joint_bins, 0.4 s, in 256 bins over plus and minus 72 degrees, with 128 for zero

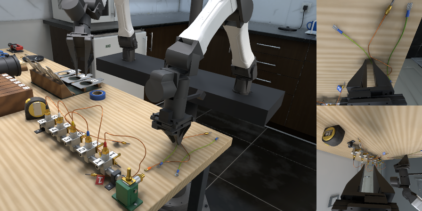R joints 19 19 103 9 70 -17, 512 -90 142, 55 56 -62, -72 70 -1, 25. L joints 5 39 89 45 91 5, 462 267 13, 12 1 -99, -2 100 1, 16. Camera 1013 584 419, -74 -52 -43, -60 80 6

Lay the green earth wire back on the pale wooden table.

128 128 128 128 128 128 84 127 132 114 138 128 130 54
